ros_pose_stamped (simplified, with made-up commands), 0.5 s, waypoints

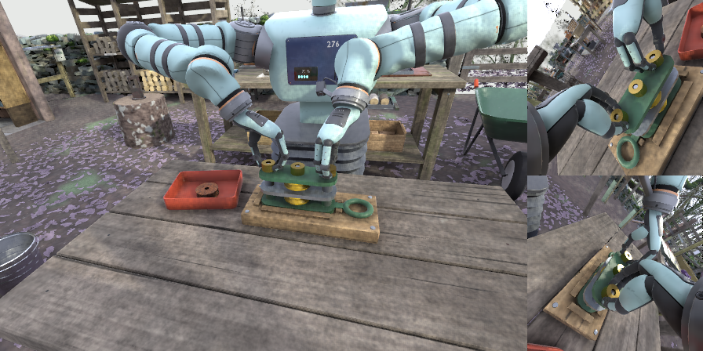R 466 -63 121, 0 -1 -100, 7 100 -1, 20, tips 13 24 104, 18 57 105, 3 57 105. L 467 57 120, -1 1 -100, -95 32 1, 20, tips 13 -24 104, 17 -57 105, 3 -57 105. Base. Camera 932 79 377, -82 -27 -50, -28 96 -7
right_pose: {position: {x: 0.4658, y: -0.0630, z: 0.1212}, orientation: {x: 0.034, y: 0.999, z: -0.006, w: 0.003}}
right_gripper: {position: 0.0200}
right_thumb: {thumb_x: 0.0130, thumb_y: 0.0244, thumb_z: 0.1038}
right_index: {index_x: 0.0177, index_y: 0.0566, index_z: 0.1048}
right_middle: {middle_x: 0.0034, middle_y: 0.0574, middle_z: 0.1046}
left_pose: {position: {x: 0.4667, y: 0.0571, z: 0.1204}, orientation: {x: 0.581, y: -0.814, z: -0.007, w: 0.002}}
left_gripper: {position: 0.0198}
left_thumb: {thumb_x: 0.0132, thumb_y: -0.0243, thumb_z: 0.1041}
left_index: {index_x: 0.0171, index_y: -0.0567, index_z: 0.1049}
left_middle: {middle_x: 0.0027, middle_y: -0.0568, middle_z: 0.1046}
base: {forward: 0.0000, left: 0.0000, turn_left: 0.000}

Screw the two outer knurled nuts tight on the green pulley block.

right_pose: {position: {x: 0.4662, y: -0.0607, z: 0.1217}, orientation: {x: 0.496, y: 0.868, z: -0.003, w: 0.000}}
right_gripper: {position: 0.0053}
right_thumb: {thumb_x: 0.0145, thumb_y: 0.0419, thumb_z: 0.0984}
right_index: {index_x: 0.0175, index_y: 0.0450, index_z: 0.1019}
right_middle: {middle_x: 0.0041, middle_y: 0.0523, middle_z: 0.1035}
left_pose: {position: {x: 0.4680, y: 0.0598, z: 0.1196}, orientation: {x: 0.103, y: -0.995, z: -0.005, w: 0.002}}
left_gripper: {position: 0.0052}
left_thumb: {thumb_x: 0.0135, thumb_y: -0.0371, thumb_z: 0.1005}
left_index: {index_x: 0.0177, index_y: -0.0476, index_z: 0.1025}
left_middle: {middle_x: 0.0038, middle_y: -0.0526, middle_z: 0.1034}
base: {forward: 0.0001, left: 0.0001, turn_left: 0.000}
